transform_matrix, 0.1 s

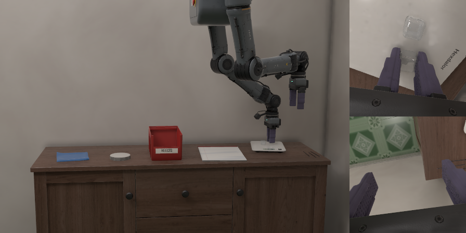R 391 33 1075, 0 0 -100, 0 100 0, 94. L 376 362 843, 0 0 -100, -8 100 0, 23. Base. Camera -357 -2083 1380, 9 98 -16, 100 -9 0
right matrix: -1.000 0.000 0.001 0.391 0.000 1.000 0.000 0.033 -0.001 0.000 -1.000 1.075; gripper: 0.094
left matrix: -0.997 -0.078 0.000 0.376 -0.078 0.997 -0.002 0.362 0.001 -0.002 -1.000 0.843; gripper: 0.023
base: 0.000 0.000 0.000

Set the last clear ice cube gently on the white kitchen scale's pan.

right matrix: -1.000 0.000 0.000 0.391 0.000 1.000 0.000 0.033 0.000 0.000 -1.000 1.075
left matrix: -0.997 -0.083 0.001 0.376 -0.083 0.997 -0.002 0.362 0.000 -0.002 -1.000 0.836; gripper: 0.020
